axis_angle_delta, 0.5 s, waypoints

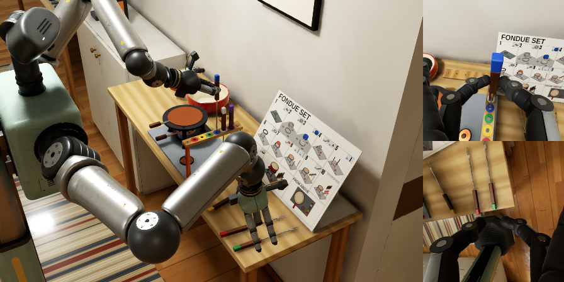R 485 -428 202, 25 24 -94, -17 -94 -28, 20, tips 0 -20 145, 23 98 133, 0 18 146, -23 103 129. L 603 -3 352, 88 6 -46, 6 -100 0, 9, tips 0 16 145, 23 -87 140, 0 -11 147, -23 -88 140. Base. Camera -68 -1207 1135, 39 71 -59, 87 -49 -1

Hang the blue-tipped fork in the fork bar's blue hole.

right position: 0.0 0.0 0.0; gripper: 2.0; thumb: 0.0 -0.1 0.0; index: 0.0 0.5 -0.5; middle: 0.0 0.0 0.0; ring: 0.0 0.0 0.0
left position: 0.0 0.0 -8.3; rotation: -0.32 -0.55 -0.77 0.7; gripper: 0.0; thumb: 0.0 -0.3 -0.1; index: 0.0 0.0 0.0; middle: 0.0 0.6 -0.2; ring: 0.0 0.0 0.0
base: 0.0 0.0 0.0
